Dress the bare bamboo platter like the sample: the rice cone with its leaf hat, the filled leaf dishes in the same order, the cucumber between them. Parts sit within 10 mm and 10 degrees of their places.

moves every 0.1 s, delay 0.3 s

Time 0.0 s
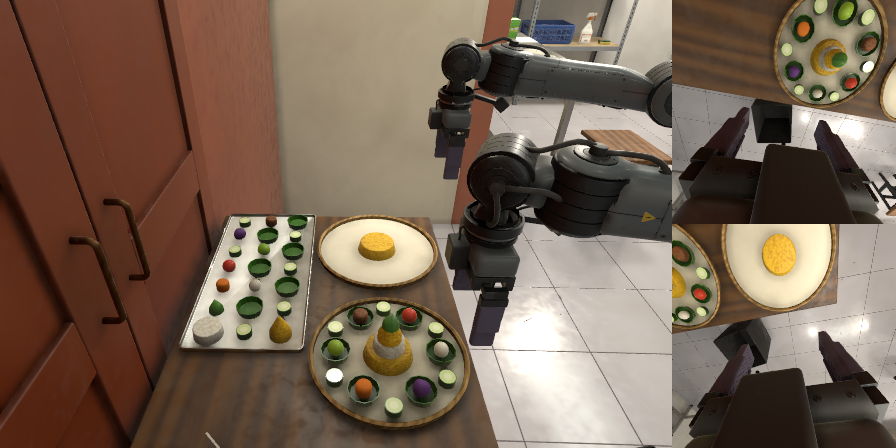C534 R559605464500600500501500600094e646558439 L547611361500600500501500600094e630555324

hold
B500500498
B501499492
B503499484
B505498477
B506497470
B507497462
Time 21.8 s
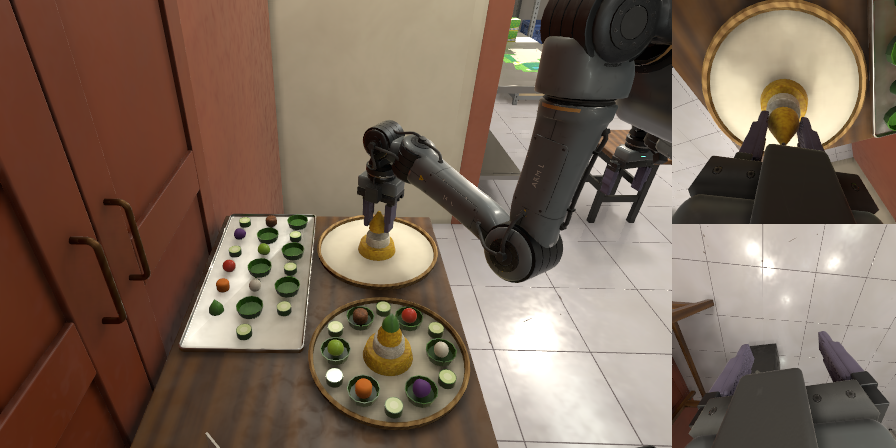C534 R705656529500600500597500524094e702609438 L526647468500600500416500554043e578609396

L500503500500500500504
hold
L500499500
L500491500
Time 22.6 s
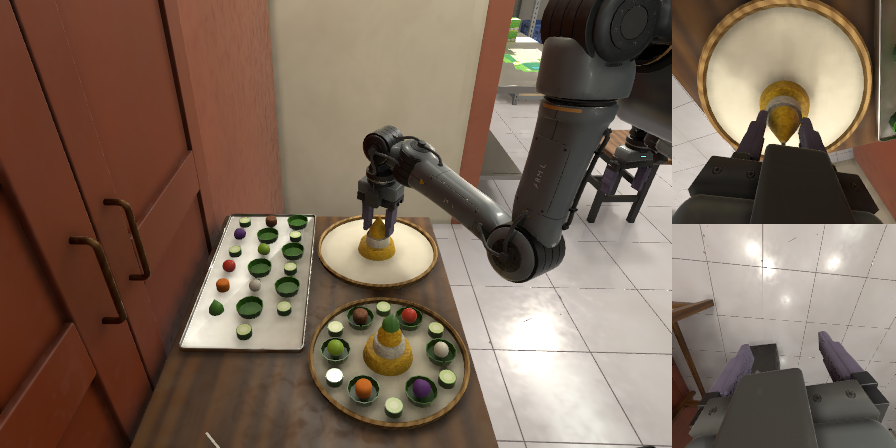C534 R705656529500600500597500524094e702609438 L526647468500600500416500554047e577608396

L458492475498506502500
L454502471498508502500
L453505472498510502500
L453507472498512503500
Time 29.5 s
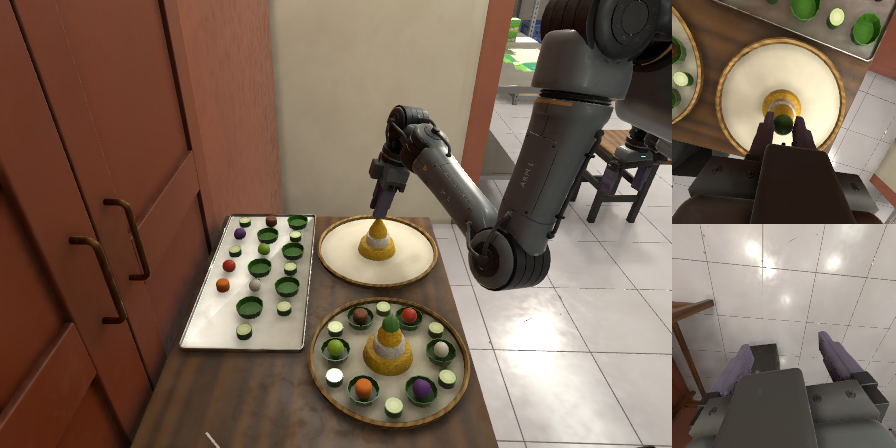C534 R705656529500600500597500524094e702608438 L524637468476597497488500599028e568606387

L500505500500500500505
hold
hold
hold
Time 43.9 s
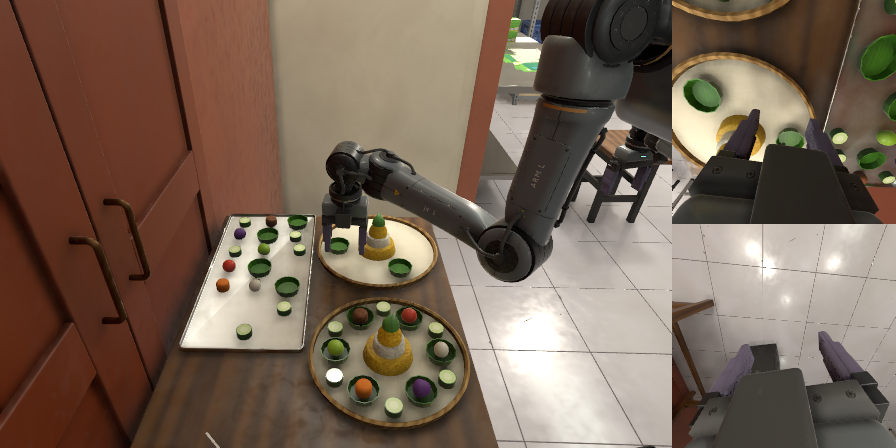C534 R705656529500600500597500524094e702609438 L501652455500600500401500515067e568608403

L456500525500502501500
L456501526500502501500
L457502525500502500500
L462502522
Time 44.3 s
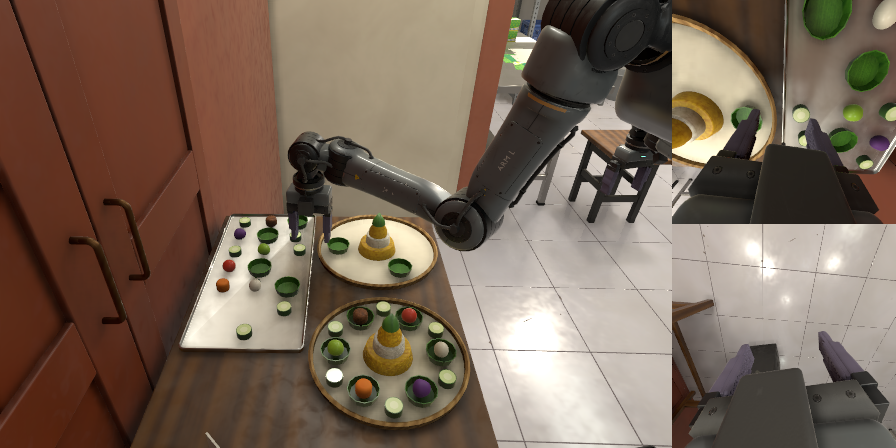C534 R705656529500600500597500524094e702609438 L484651465501600500402501517067e557604415

L467502519501502501500
L477504513
L487505508500501501500
L494504504
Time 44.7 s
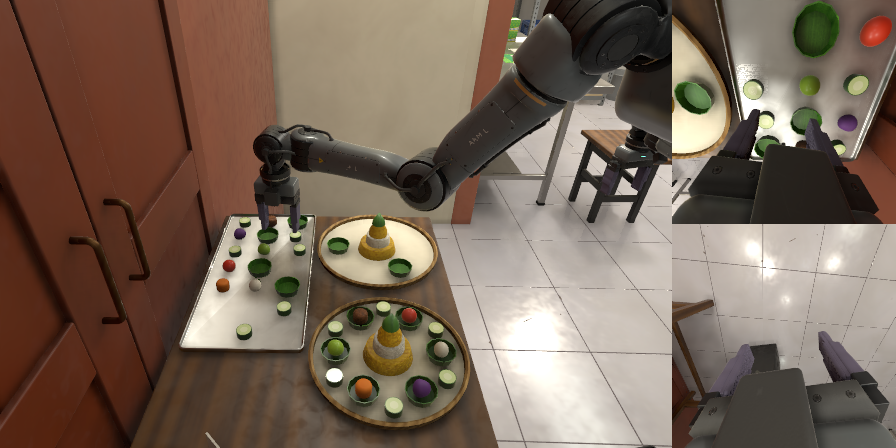C534 R705656529500600500597500524094e702609438 L465652475501600499402501520067e541592430

hold
hold
hold
L500506500
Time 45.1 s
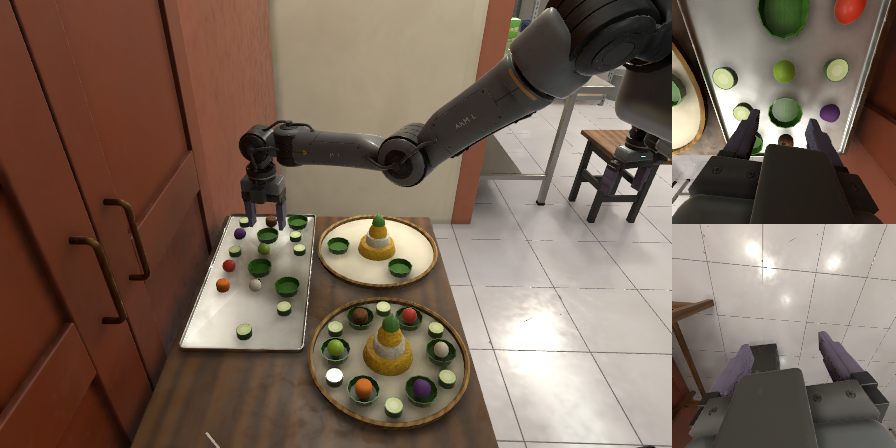C534 R705656529500600500597500524094e702609438 L458654479501600500402501522067e534585436

L499511500
L499514500
L499514500
L500511500
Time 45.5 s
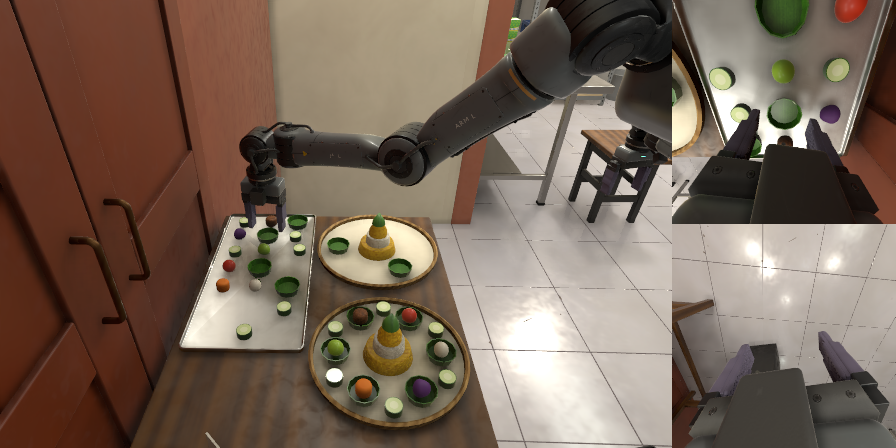C534 R705656529500600500597500524094e702609438 L458655479500600500402500522067e535585436

L500507499
L500504500
hold
hold
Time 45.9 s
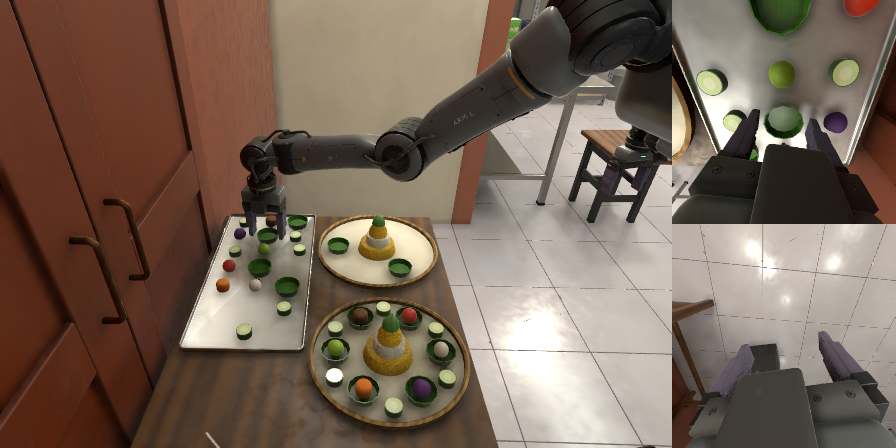C534 R705656529500600500597500524094e702609438 L457661479500600500402500522067e533583437

L500500500500500500484
hold
hold
hold
L500498500
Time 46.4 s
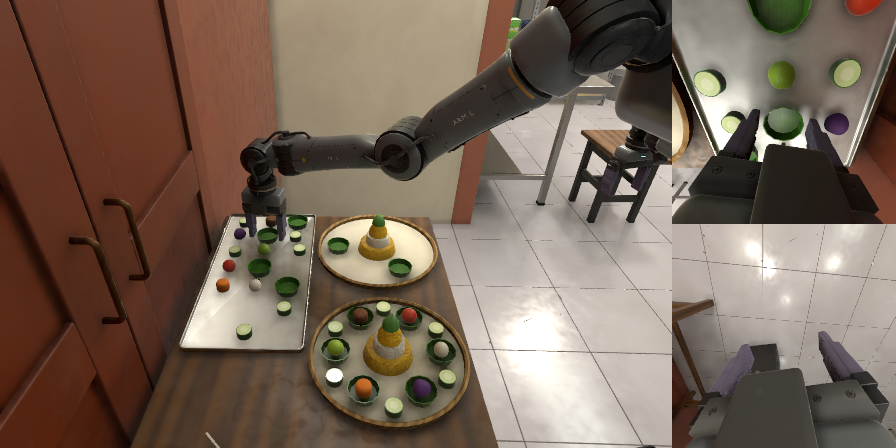C534 R705656529500600500597500524094e702609438 L458662479500600500402500522067e533583437

L500491500
L504485500500500500496
L519483503
L537485506
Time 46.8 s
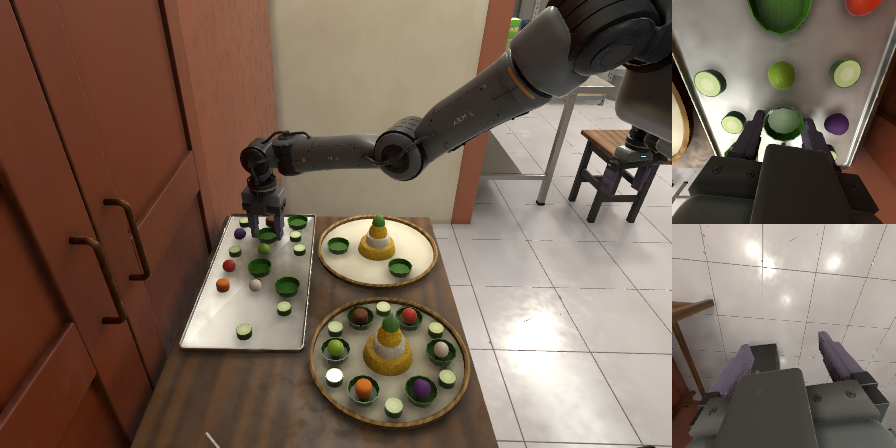C534 R705656529500600500597500524094e702609438 L457661479500600500402500522054e533583437

L549491507
L552495508
L553498508
L553500508
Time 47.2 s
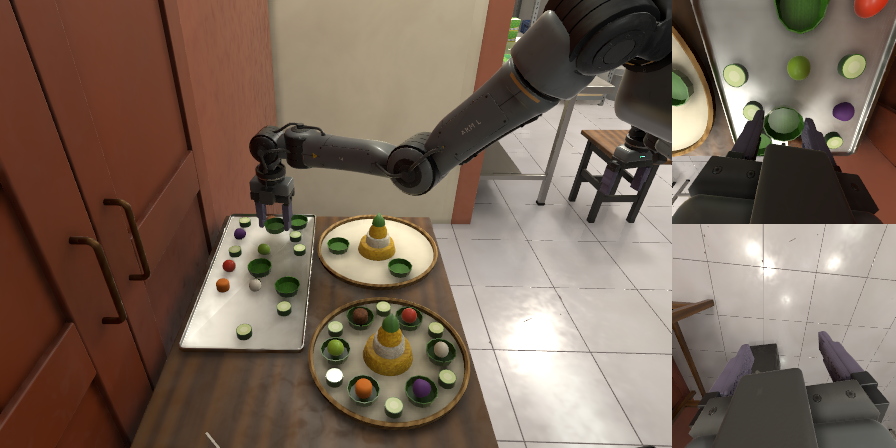C534 R705656529500600500597500524094e702609438 L468653481499600500402499522054e545594431

L553503508
L553504508e527514481
L548505507e524511483
L540506506
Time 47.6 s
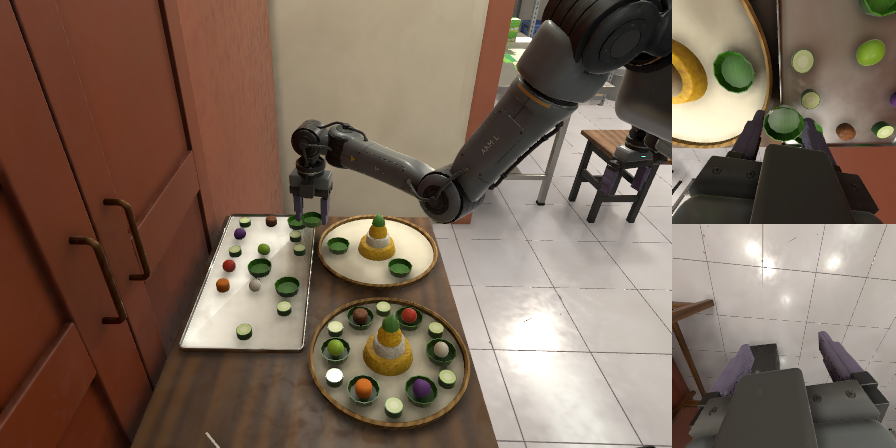C534 R705656529500600500597500524094e702609438 L489652484500600500402500522054e554600425

L528505505
L517504503
L507503502
L502501501
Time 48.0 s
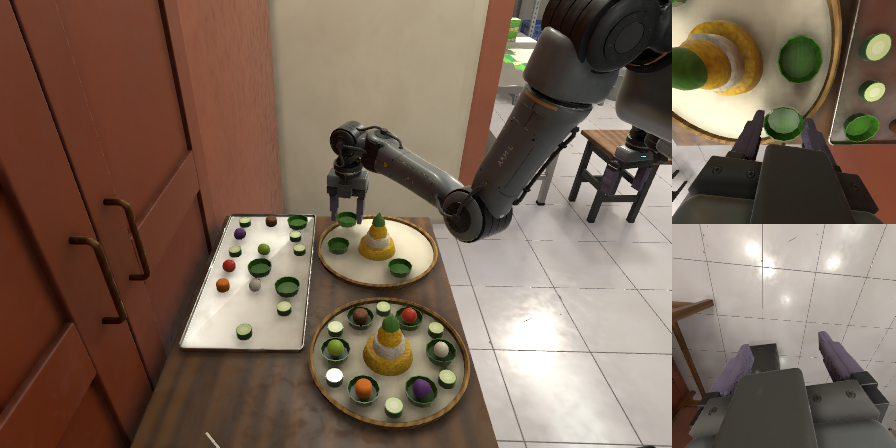C534 R705656529500600500597500524094e702609438 L510654487500600500402500522054e564605418

L500500500
hold
hold
hold
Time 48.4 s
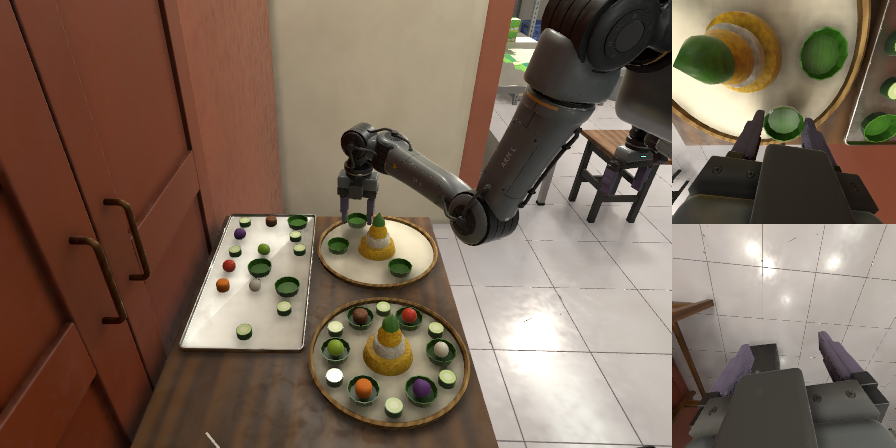C534 R705656529500600500597500524094e702609438 L514656488500600500402500522054e566606417

L499506500
L499512500
L500512500
L501508500500500501510
L500505500500500501504
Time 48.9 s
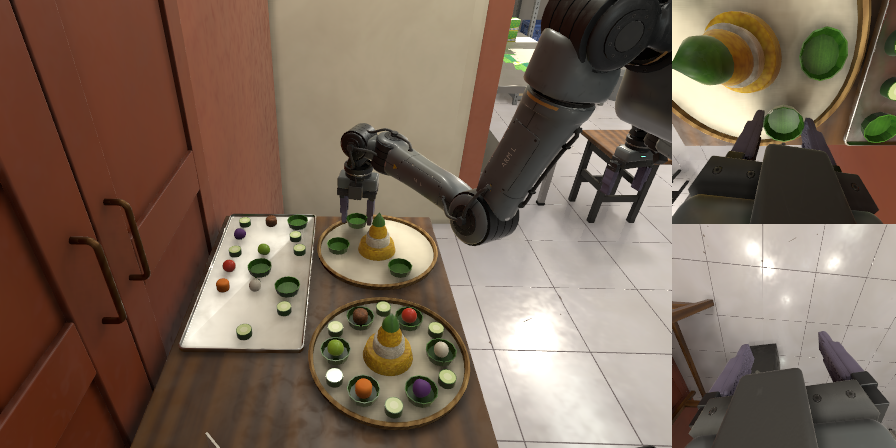C534 R705656529500600500597500524094e702609438 L514657488500600500402500522054e567606417

L500501500
L499493501
L496486501
L484483502
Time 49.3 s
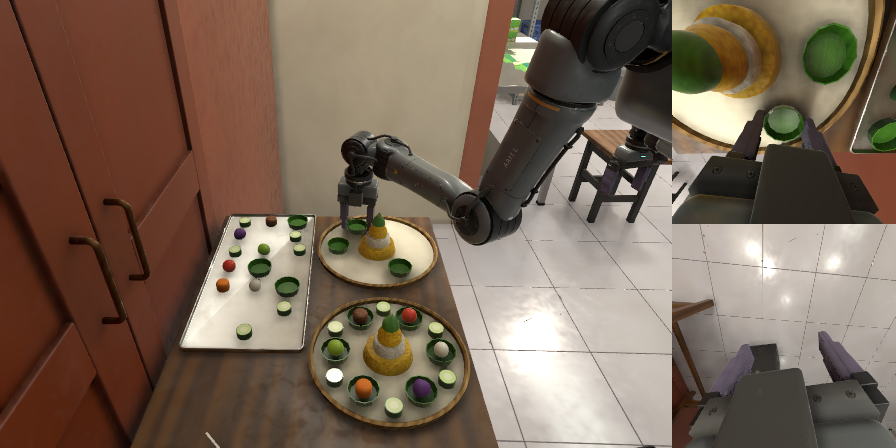C534 R705656529500600500597500524094e702609438 L514661488500600500402500522064e568606418

L470484505500501500508
L459488507499505500500
L453492507497509501500
L452497507496513502500
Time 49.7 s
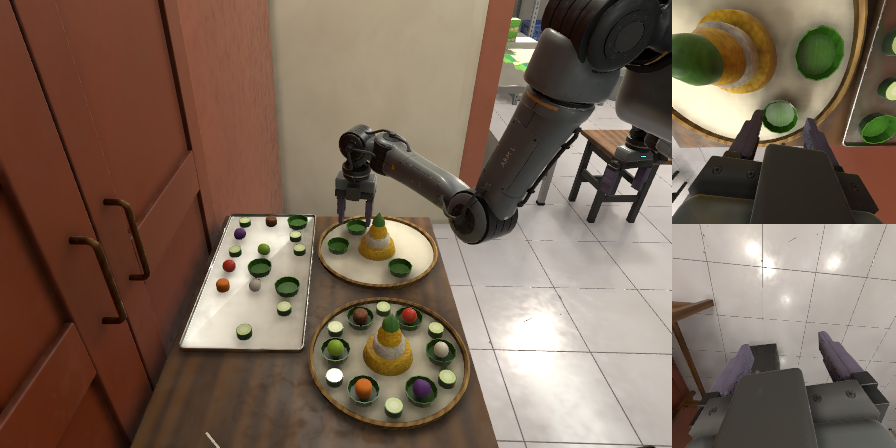C534 R705656529500600500597500524094e702609438 L509655489499600500402499522058e563604421

L453500506495515503500
L458502505495516503500
L466503504495516503500
L476505503496514502500
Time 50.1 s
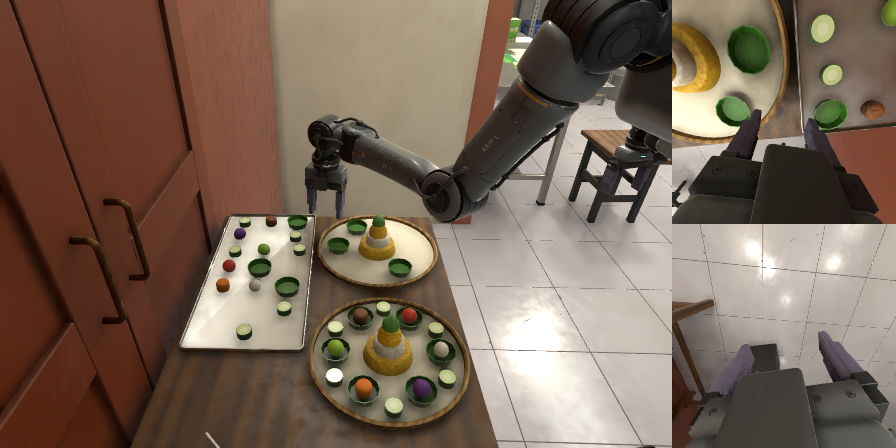C534 R705656529500600500597500524094e702609438 L489652492497600495407499537066e550596431

L486505502497511502500
L494503501498506501500
hold
hold
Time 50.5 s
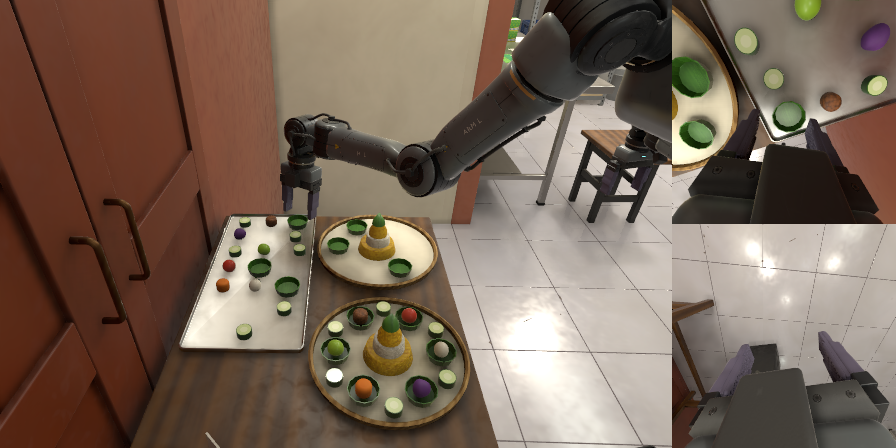C534 R705656529500600500597500524094e702609438 L475654494492599489418500557066e542590436

hold
L500509500
L500516501
L500516501
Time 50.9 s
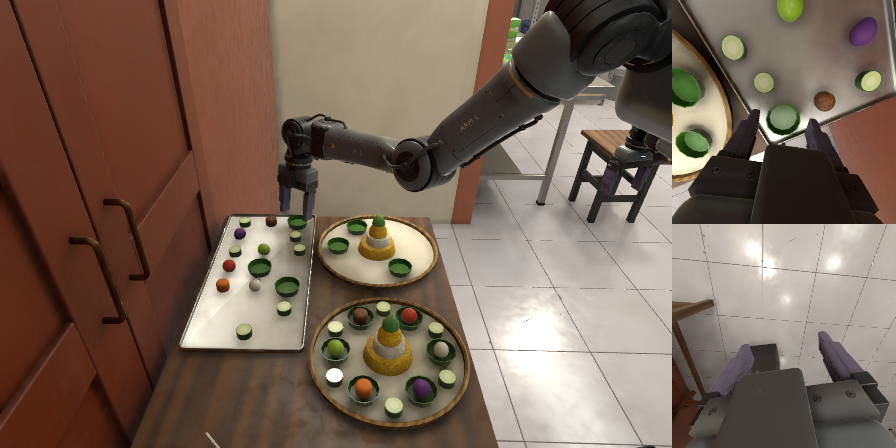C534 R705656529500600500597500524094e702609438 L474655494491599488420500560066e541589436

L500511500
L500506500
hold
hold
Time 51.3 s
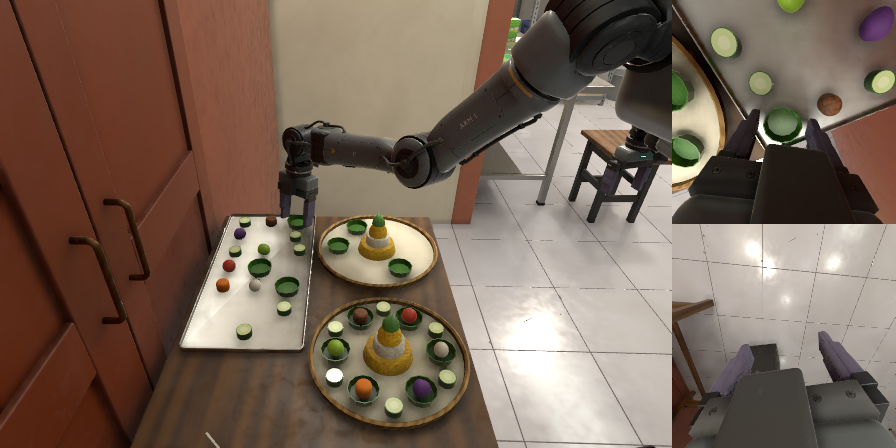C534 R705656529500600500597500524094e702609438 L474660494492599488420500559066e541588438

L500500500500501501484
hold
L501500500500500500500
L500500500
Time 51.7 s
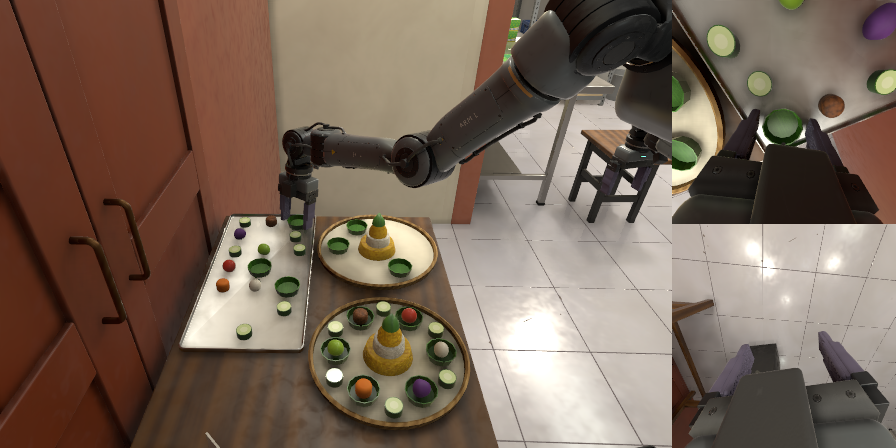C534 R705656529500600500597500524094e702609438 L474661494491599488420500560066e541588438

hold
hold
L500499500
L500493500
L503486499
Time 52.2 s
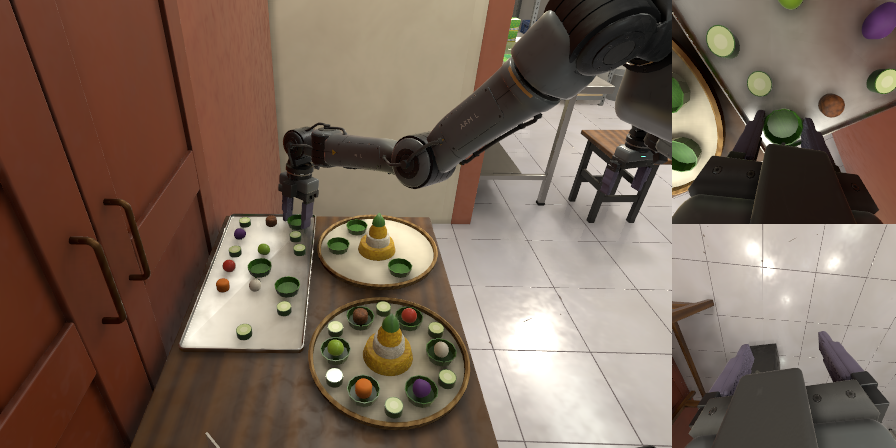C534 R705656529500600500597500524094e702609438 L474661494491599488420500560053e542588438

L516483498
L532484497
L544490496
L548494496
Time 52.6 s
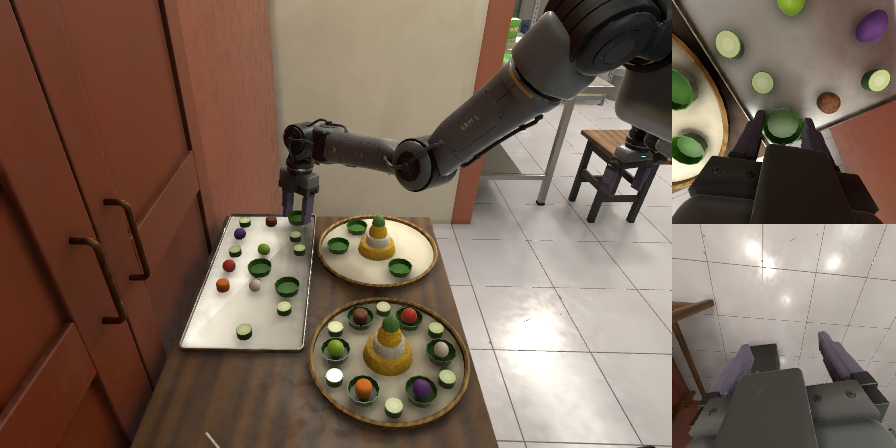C534 R705656529500600500597500524094e702609438 L476657494491599488420500560053e542589437

L550497496
L550498496
L550500496
L550502496
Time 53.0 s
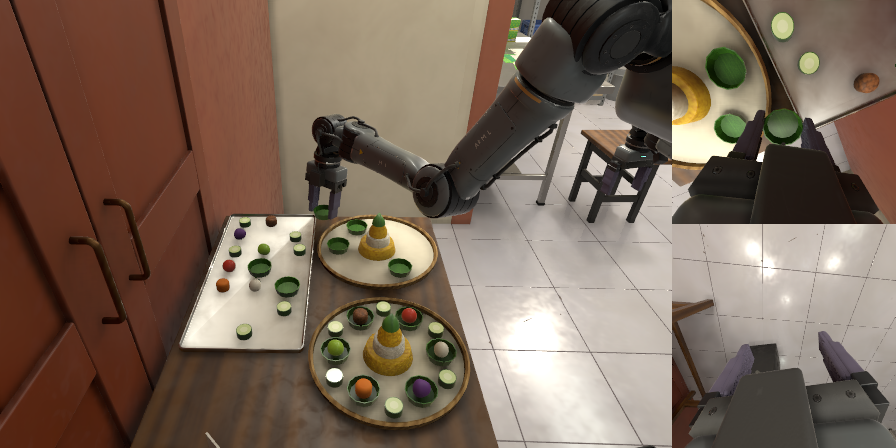C534 R705656529500600500597500524094e702609438 L497652492490599488420499560053e552600424

L550503496
L548504496e516507482
L542505494e514506483
L534505492
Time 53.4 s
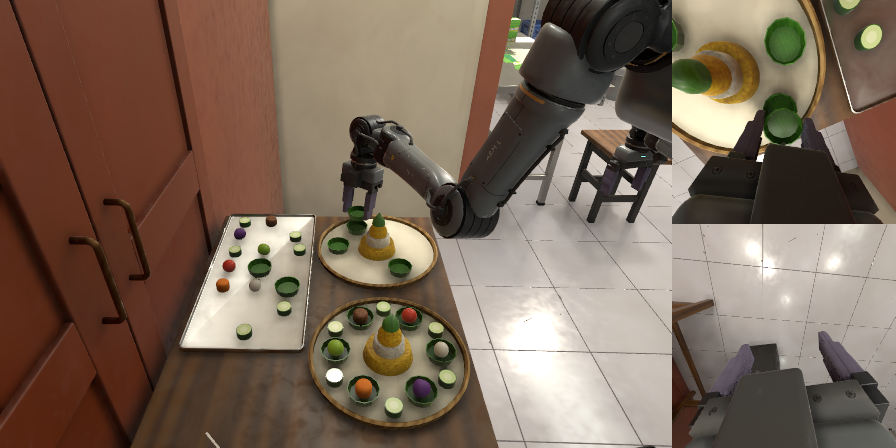C534 R705656529500600500597500524094e702609438 L520653490490599488420499560053e559604415

L523505493
L514505494
L507503497
hold
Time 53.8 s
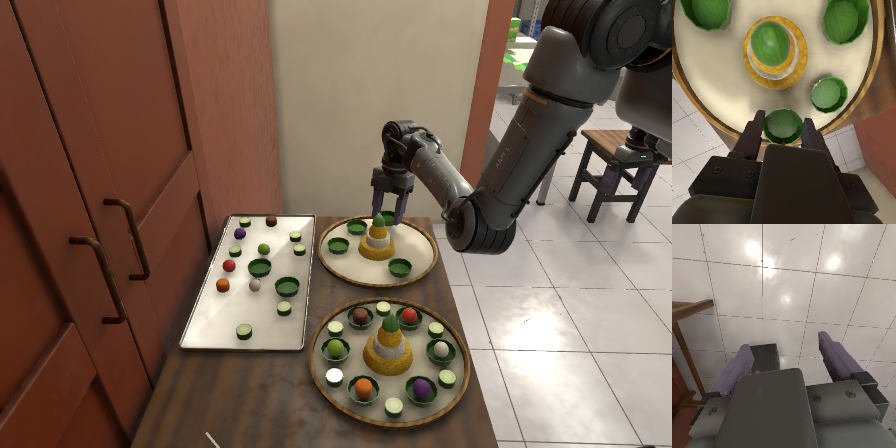C534 R705656529500600500597500524094e702608438 L534655488490599488420500560053e563606409

hold
hold
hold
L500506500
